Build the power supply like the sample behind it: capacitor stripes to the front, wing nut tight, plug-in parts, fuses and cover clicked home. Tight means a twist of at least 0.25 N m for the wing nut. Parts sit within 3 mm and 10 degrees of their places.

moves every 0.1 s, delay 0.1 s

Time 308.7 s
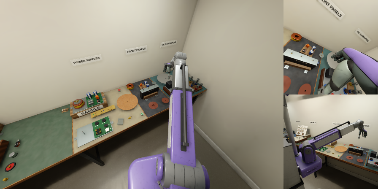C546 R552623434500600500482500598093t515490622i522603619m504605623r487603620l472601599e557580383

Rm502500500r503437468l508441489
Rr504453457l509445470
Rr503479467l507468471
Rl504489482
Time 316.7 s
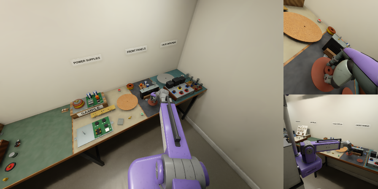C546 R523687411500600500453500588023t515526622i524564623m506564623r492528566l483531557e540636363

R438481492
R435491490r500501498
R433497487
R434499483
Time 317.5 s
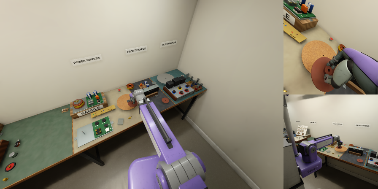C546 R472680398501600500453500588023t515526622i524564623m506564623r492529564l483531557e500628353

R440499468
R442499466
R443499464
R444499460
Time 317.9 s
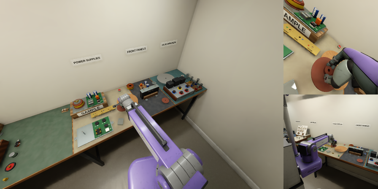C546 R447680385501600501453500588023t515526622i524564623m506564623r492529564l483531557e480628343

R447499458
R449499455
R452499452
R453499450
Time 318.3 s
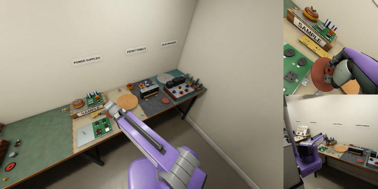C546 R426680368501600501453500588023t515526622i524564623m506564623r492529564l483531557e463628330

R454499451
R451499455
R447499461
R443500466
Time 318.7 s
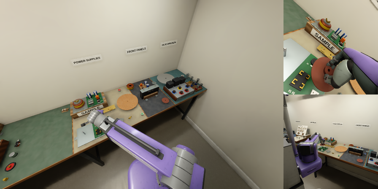C546 R406680348501600501453499588023t515526622i524564623m506564623r492529564l483531557e446628314

R441502468
R443505470
R448509473
R461514479
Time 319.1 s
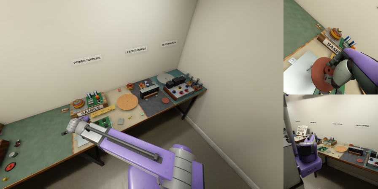C546 R382681336501600501453500588023t515526622i524564623m506564623r492529564l483531557e425629305

R479518488
R492515495
R499507500
hold
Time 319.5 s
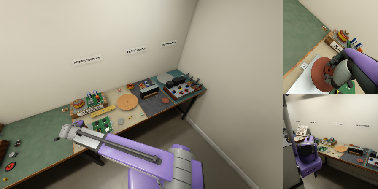C546 R374688331501600500453500588023t515526622i524564623m506564623r492529564l483531557e414635300

hold
R501499500
hold
R502500501
R503501503
R503502503
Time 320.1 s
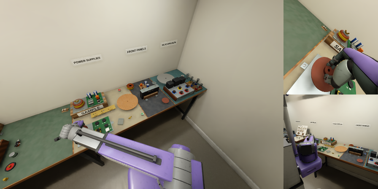C546 R374688331500600500453500588023t515526622i524564623m506564623r492529564l483531557e414635301

R502502501
R501501500
hold
R501500500
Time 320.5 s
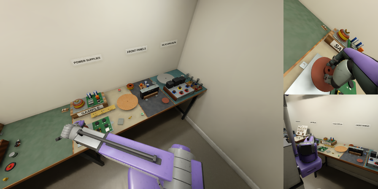C546 R374689332500600500453500588023t515526622i524564623m506564623r492529564l483531557e415636301

R501501500
R501503500
R501504500
hold
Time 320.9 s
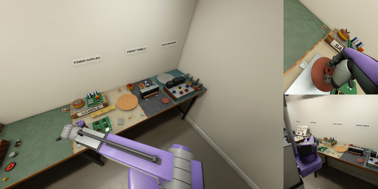C546 R374690332500600500453500588023t515526622i524564623m506564623r492529564l483531557e414637301

hold
hold
hold
R501507500
R501516500
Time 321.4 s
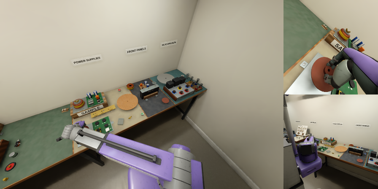C546 R374691332500600500453500588023t515526622i524564623m506564623r492529564l483531557e414638301

R500523500
R500524500
R501521500
R501515500
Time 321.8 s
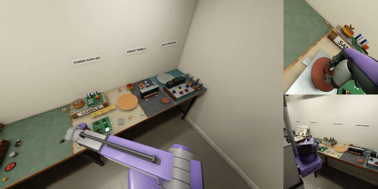C546 R374701332500600500453500588023t514526622i524564623m506564623r492529564l483531557e414645301

R501507500
hold
Rt503511498
R501499500
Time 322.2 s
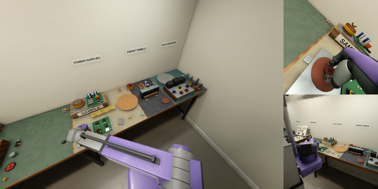C546 R374704332500600500453500588023t514526622i524564623m506564623r492529564l483531557e414648301

hold
Rt501505498i500497499m500498499
Rt499500500i500499500m500501500r500500499
Rt499499500i500501500r500500499
Rm500501500r499500500
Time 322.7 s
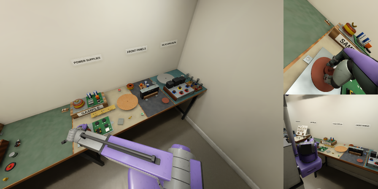C546 R374704332500600500453500588024t515525622i524564623m506564623r492529564l483531557e414648301

Rt500499500i500501500m500501500r499500500
Ri500502500m500502500r500500499
R501492500t500495499i500505500m500505500r500500501l500500501
R501479500t501491499i500511500m500509500r500501506l499501504
R501464500t501494500m500508500r500501507l500500506
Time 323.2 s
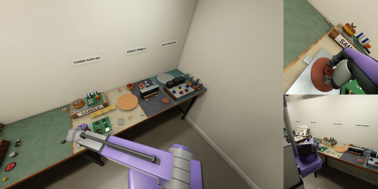C546 R374702332500600500453500588031t514522622i524568623m506568623r492529565l483531557e414648301

R501451500t501498500r500501504l500500510
R501443500t500502500r499501507l500501507
R501441500i500500499r499501503
R501447500i500499500r499501503l500501502
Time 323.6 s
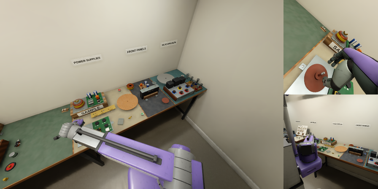C546 R374682332500600500453500588043t515518622i524576623m506575623r492530574l482532566e415633301

R501457500r500501503l500501502
R501472500
R501487500
Rl500500503
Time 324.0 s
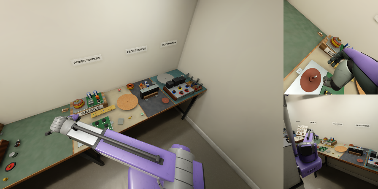C546 R374667332500600500453500588041t515519622i524575623m506575623r491531577l482533568e415618301

hold
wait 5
Rt500498501i500504500m501501500
R501499501t500486503i500519497m501511500r499502506l500500502
Rt499466499i499538489m500526497r497521527l498509517
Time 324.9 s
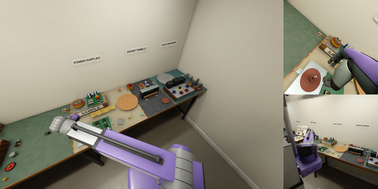C546 R374667332500600500453500588044t515518622i524577623m506576623r491532578l481532571e415617301

Rt500453488i498546479m498542489r493559536l491538532
Rt498459483i497533482m498544482r496584521l486573519
Rt500474483i498520485m498529485r499576499l488579493
Rt501490490m499516489r502545488
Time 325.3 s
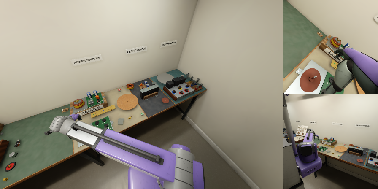C546 R374667332500600500453500588093t514469612i522624605m505622611r486598615l470583603e415617301

Rt501496495m499507495l500523482
Ri500502498r501510493l501508491
Rl501504495 B503500500
Rl500503496 B513500500
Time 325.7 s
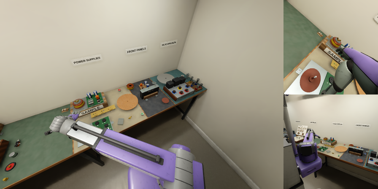C546 R374667332500600500453500588093t515463605i521630599m504632603r488629602l468622580e415617301

B528501500
B541501500
B550501500
B555501500
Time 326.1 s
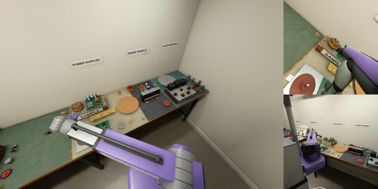C546 R374667332500600500453500588093t515463605i521631599m504632603r488632599l468624577e415617299

B555501500
B551501500
B541501500
B529500500
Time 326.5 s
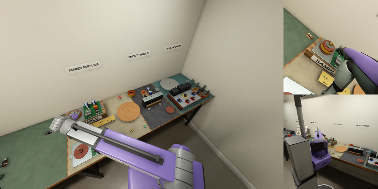C546 R374667332500600500453500588093t515463605i521631599m504632603r488632599l468624577e415617298

B516500500
hold
hold
hold
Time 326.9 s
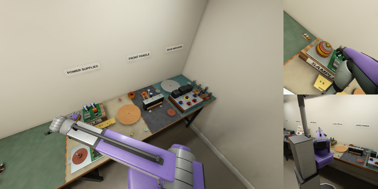C546 R374667332500600500453500588093t515463605i521631599m504632603r488632599l468624577e415617301

hold
hold
hold
R508499509i500499501m500498501r500500501l501499501
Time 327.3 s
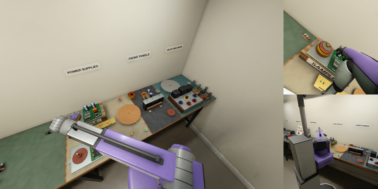C546 R374667332500600500453500588093t515463605i521631599m504632603r488632599l468624577e415617301

R517499520500501500500t500504502i500496504m500495504r500496504l501497505
R528500534500503500500t500507505i500492507m500491507r500492507l502494507
R535500543500506500500t500509508i500490509m500490509r500490509l503492509
R541500551500509500500t500511508i500489509m500489509r500489509l502492509
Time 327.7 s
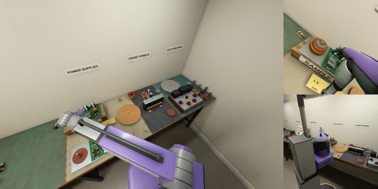C546 R382667342500600500456500590093t515467608i521625604m504626608r488627604l470619583e420617307

R543500553500512500500t500511507i500489508m500489508r500489508l502493507
R544501554501513500500t500510505i500492506m500495504r499494504l501493506
R544501555501514500500t500508504m500495503r499495504l500497503
R544500554501514500500t500504503i500499500m500501500r500496503l500497503
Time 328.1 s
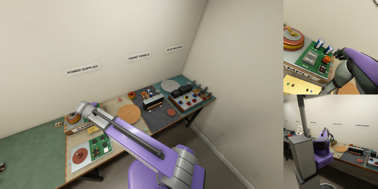C546 R399668363500600500470500596093t515480616i521613613m504615617r488616613l472610592e431618323

R544500554500514500500t500498500i500498500m500498501
R545500555501514499500t500492496i500498501
R544500555501514499500t500497497i500498502m500497502
R543500554501514500500t500503500
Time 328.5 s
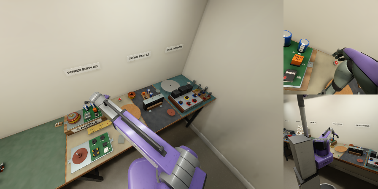C546 R416668385500600500490500599093t515478617i521611614m504614618r488612616l472608594e441618339

R543501554501514500500t500503501i500501499m500499500
R544501554501514500500t500508503i500497501m500497501
R544500554500514499500t500501500i500499500m501500500
R544499554500514499500t500502500m500500501
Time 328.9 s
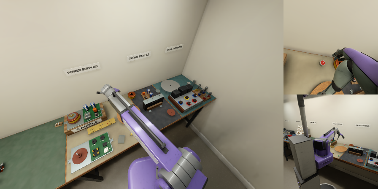C546 R433669407499600500509500600093t515484618i521610615m504611619r488612616l472608594e450619358

R544500554501514499500t500505501i500498501m500499500
R544501555501514500500t500499500i500501500m500501500
R543505553501514500500
R539517548501513500500
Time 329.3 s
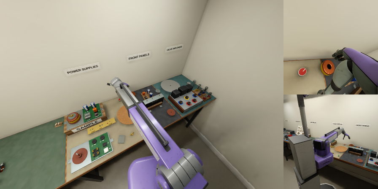C546 R451670429500600499528501596093t515486619i521609615m504611619r488612616l472608594e459619378

R533531541501512499500
R521544526501509499500
R509549510501506500500
R502543500
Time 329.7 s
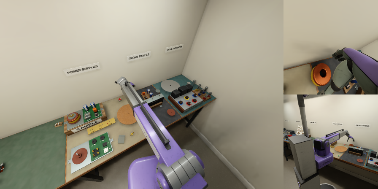C546 R462683444500600500542500591093t515483618i521610615m504612619r488612616l472608594e465629394

R500530499
R500514499
R500504499
hold
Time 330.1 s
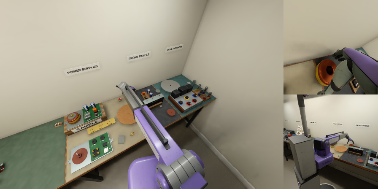C546 R462694444500600500543500590093t515483618i521610615m504612619r488612616l472608594e465641395

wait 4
R502498499
R502498498
hold
hold
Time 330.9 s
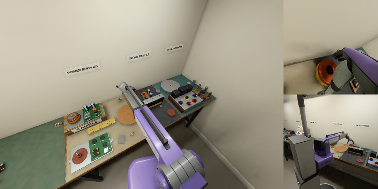C546 R462694444500600500543500590093t515483618i521610615m504612619r488612616l472608594e465641395

hold
R505505502500494500500
R508511504500486500500
R510516505500480500500
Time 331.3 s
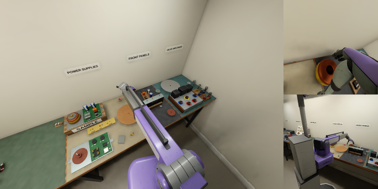C546 R463696444500600500538500592093t515483618i521610615m504612619r488612616l472608594e466641395

R510517505500478500500
R507517503500484500500
R505514501501492501500
R501507500501498501500
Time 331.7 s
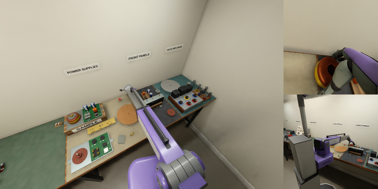C546 R465703446501600500514500599093t515483618i521610615m504612619r488612616l472608594e475648395

hold
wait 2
Rt500504502i500497502m500495502r500496502l500492505
R501499499t500505503i500495503m500494503r500494503l500491506
Ri500495503
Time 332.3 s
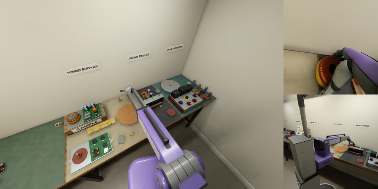C546 R465705446500600501514499599093t515484618i521610615m504611620r488612616l472607595e476650395

Ri500494503m500495502r500495502l500497502
Rt500503501i500495502m500495501r500496501l500499501
Rt500503501i500495502l500497501
Rt500504501i500501500m500495500r500495500l500497502
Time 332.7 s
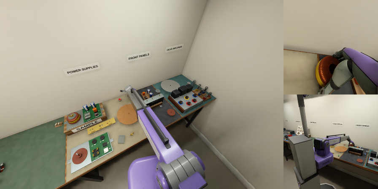C546 R465705446500600501514499599093t515489621i521604619m504603623r488604619l472599600e475650395

Rt500504500i500501500m500495500r500495500
Rm500495500r500495500l500502499
Rt500504500m500499500r500495500l500501499
Rt500505500r500495500l500498501
R501499499t500505500r499495500l500498501
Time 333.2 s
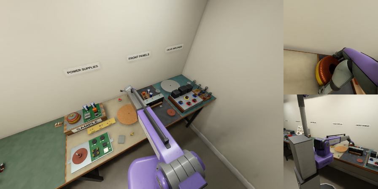C546 R465705446500600501514499599093t515495622i521605619m504600623r488596619l472598600e476650395

Rt500509501i500494502m500496501r499501500l500501500
Rt501531500i500483505m500489501l500499500
Rt503551492i499472505m500482500r500501500
Rt504558488i499470504m500480500r501496501
Rt504558487i499470504r501491501
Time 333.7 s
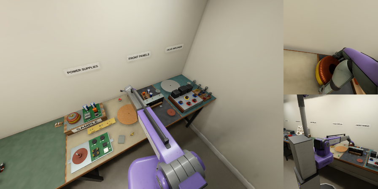C546 R465705446500600500514500599087t515498622i521602620m504598623r487596619l472595601e476650395

Rm500480499l500499501
Rt505558486r500494501
hold
hold
hold
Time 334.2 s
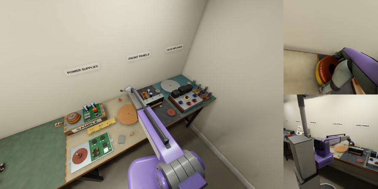C546 R465704446500600500513500599087t515499623i521602620m504598623r487594620l472594602e476649395

R501488499
R501475499
R498457495501498500500
R495443488501496500500
